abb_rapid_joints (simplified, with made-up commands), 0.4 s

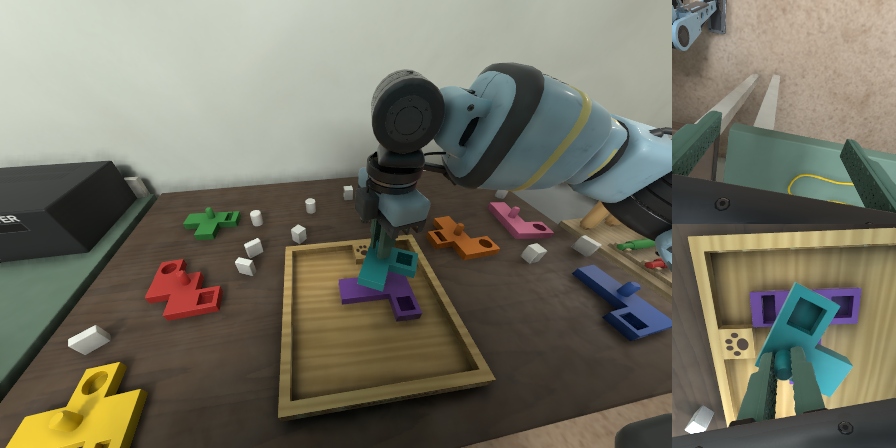R joints 135 34 -82 107 101 -101 -25, 486 -132 100, 0 -1 -100, -99 -16 1, 15. L joints 119 137 -60 137 113 -104 3, 161 505 114, -1 0 -100, 1 100 0, 110. Torso joints 262. Base. Head -10 40. Camera 241 -14 371, 75 -13 -65, -17 -99 0
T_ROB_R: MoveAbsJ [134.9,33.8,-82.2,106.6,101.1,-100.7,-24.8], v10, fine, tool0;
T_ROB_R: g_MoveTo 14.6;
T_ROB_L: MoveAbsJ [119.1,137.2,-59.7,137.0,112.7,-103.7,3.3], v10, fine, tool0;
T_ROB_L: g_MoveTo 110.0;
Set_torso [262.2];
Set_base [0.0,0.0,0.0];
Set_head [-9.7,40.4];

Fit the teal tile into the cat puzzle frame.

T_ROB_R: MoveAbsJ [134.5,19.1,-83.3,91.7,98.4,-99.6,-42.8], v300, fine, tool0;
T_ROB_R: g_MoveTo 0.0;
T_ROB_L: MoveAbsJ [119.1,137.2,-59.9,137.0,112.5,-103.6,3.3], v10, fine, tool0;
Set_base [-0.2,0.2,0.0];
